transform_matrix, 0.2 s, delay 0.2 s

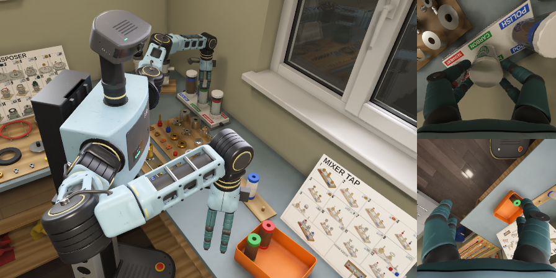R 401 -265 402, 0 0 -100, 0 100 0, 112, tips 19 -66 131, 19 66 131, -19 66 131, -19 -66 131. L 191 763 171, 0 0 -100, -22 98 0, 49, tips 20 32 130, 19 -33 131, -19 -32 131, -19 32 131. Base. Camera 412 -782 1061, -9 77 -63, 98 17 8
right matrix: -1.000 0.000 -0.002 0.401 0.000 1.000 -0.001 -0.265 0.002 -0.001 -1.000 0.402; gripper: 0.112; thumb: 0.019 -0.066 0.131; index: 0.019 0.066 0.131; middle: -0.019 0.066 0.131; ring: -0.019 -0.066 0.131
left matrix: -0.976 -0.217 0.001 0.191 -0.217 0.976 -0.004 0.763 0.000 -0.004 -1.000 0.171; gripper: 0.049; thumb: 0.020 0.032 0.130; index: 0.019 -0.033 0.131; middle: -0.019 -0.032 0.131; ring: -0.019 0.032 0.131
base: 0.000 0.000 0.000

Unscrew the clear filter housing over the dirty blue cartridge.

right matrix: -1.000 0.000 -0.002 0.401 0.000 1.000 0.000 -0.265 0.002 0.000 -1.000 0.402
left matrix: -0.993 -0.118 0.000 0.189 -0.118 0.993 -0.004 0.766 0.001 -0.004 -1.000 0.196; gripper: 0.066; thumb: 0.019 0.041 0.131; index: 0.019 -0.041 0.131; middle: -0.019 -0.042 0.131; ring: -0.019 0.041 0.131
